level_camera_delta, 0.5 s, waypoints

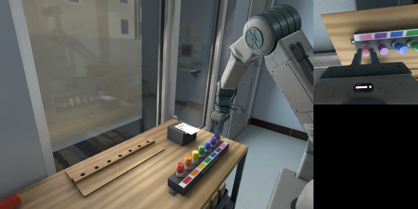R 304 405 746, 0 100 0, -67 0 -74, 24. Base. Camera 485, 1 33 94, 100 -2 0

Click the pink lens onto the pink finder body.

R500495500500500500511 B500500500
